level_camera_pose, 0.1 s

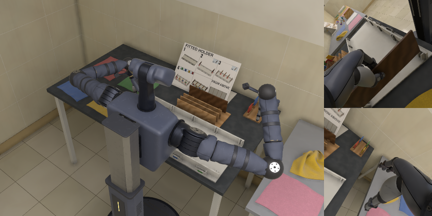R 511 1017 1145, 0 100 0, 59 0 81, 96, tips 15 -12 123, 21 106 124, 4 106 125, -13 107 122, -28 104 102. L -111 1228 1479, 2 100 -3, -66 4 75, 0, tips 21 -42 123, 20 -57 126, 5 -53 125, -13 -50 121, -27 -51 110. Base. Camera 1336, 2 66 75, 100 -2 0
R628754536500600500559500581096t500500500i500500500m500500500r500500500l500500500 L472807620502600497434504575000t500500500i500500500m500500500r500500500l500500500 B500500500

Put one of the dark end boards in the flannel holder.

R628754537500600500559500581096 L472811620501600496434504575000t500464478i500524488m500511494r501503499
